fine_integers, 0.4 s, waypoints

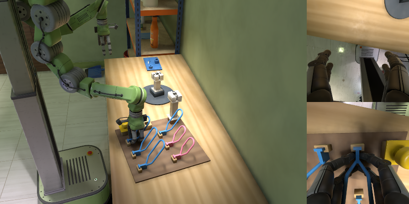R 349 -422 833, -3 0 -100, -2 100 0, 9, tips 18 -14 145, 18 11 145, -18 5 146, -18 -6 146. L 340 187 1045, 0 0 -100, 0 -100 0, 126, tips 18 74 147, 18 -74 147, -18 -74 147, -18 74 147. Base. Camera 102 -1337 1737, 28 76 -59, 94 -33 1
34941,-42186,83258,345,-31064,58,858,1843,-1379,14512,1842,1079,14510,-1842,535,14619,-1842,-631,14608,34045,18680,104543,-31415,2,6,12610,1842,7400,14657,1842,-7408,14653,-1842,-7408,14654,-1842,7407,14654,0,0,0

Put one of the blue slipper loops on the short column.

35020,-42186,83472,345,-31067,62,0,1844,918,13383,1842,-2175,12593,-1842,-2893,12201,-1842,2748,12328,34049,18673,104544,-31418,0,7,12610,1842,7400,14657,1842,-7408,14654,-1842,-7408,14654,-1842,7407,14654,0,-3,2
